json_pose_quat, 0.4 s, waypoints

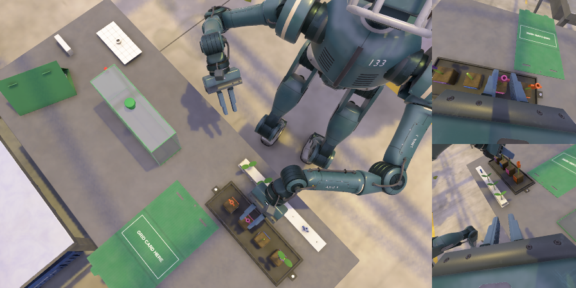R 395 -245 171, 47 60 -64, 79 -61 0, 20. L 657 -17 109, 71 -21 -67, -29 -96 0, 25. Base. Camera 778 -52 1160, -25 -16 -95, -53 85 0
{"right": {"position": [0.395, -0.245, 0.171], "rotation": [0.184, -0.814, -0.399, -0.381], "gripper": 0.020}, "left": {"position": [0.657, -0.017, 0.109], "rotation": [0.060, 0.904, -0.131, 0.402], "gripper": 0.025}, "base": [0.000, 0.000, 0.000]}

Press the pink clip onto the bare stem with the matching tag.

{"left": {"position": [0.657, -0.016, 0.101], "gripper": 0.000}}
